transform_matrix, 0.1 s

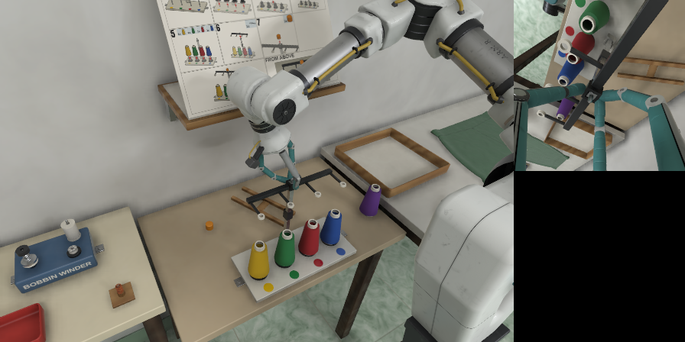R 458 20 242, 2 -39 -92, 100 1 2, 13, tips 0 -27 198, 4 3 198, -4 3 198. Camera -61 409 787, 68 -38 -63, -48 -88 2
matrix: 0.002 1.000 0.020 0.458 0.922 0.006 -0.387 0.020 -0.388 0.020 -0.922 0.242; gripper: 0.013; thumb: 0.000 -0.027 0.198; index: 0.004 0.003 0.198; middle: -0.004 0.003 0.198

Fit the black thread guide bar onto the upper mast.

matrix: 0.003 1.000 0.021 0.458 0.922 0.005 -0.387 0.020 -0.387 0.020 -0.922 0.241; gripper: 0.037; thumb: 0.000 -0.045 0.200; index: 0.013 0.007 0.199; middle: -0.013 0.008 0.199
